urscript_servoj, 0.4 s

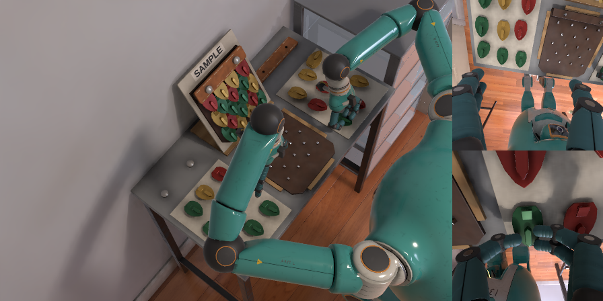R joints 93 79 -56 129 -75 93 -10, 361 -208 22, -24 3 -97, -13 -99 0, 15, tips 0 -17 129, 12 15 130, -12 15 130. L joints 123 59 -48 110 -67 115 -4, 423 118 227, 0 0 -100, 0 -100 0, 126, tips 0 75 145, 12 -74 147, -12 -74 147. Torso joints 329. Base. Camera 72 649 1546, 32 -35 -88, -84 -54 -9
servoj([1.6223, 1.3847, -0.9782, 2.2526, -1.3135, 1.6280, -0.1750]) # right
rq_move(224) # right
set_thumb([0.000, -0.017, 0.129]) # right
set_index([0.012, 0.015, 0.130]) # right
set_middle([-0.012, 0.015, 0.130]) # right
servoj([2.1440, 1.0366, -0.8299, 1.9226, -1.1769, 2.0116, -0.0678]) # left
rq_move(0) # left
set_thumb([0.000, 0.075, 0.145]) # left
set_index([0.012, -0.074, 0.147]) # left
set_middle([-0.012, -0.074, 0.147]) # left
set_torso([0.329])
set_base([0.000, 0.000, 0.0000])

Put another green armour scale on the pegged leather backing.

servoj([1.6224, 1.3900, -0.9875, 2.2543, -1.3175, 1.6200, -0.1793]) # right
rq_move(244) # right
set_thumb([0.000, -0.012, 0.129]) # right
set_index([0.012, 0.011, 0.130]) # right
set_middle([-0.012, 0.011, 0.130]) # right
servoj([2.1442, 1.1168, -0.9086, 1.9533, -1.1605, 1.9437, -0.1569]) # left
rq_move(34) # left
set_thumb([0.000, 0.063, 0.146]) # left
set_index([0.012, -0.062, 0.147]) # left
set_middle([-0.012, -0.062, 0.147]) # left
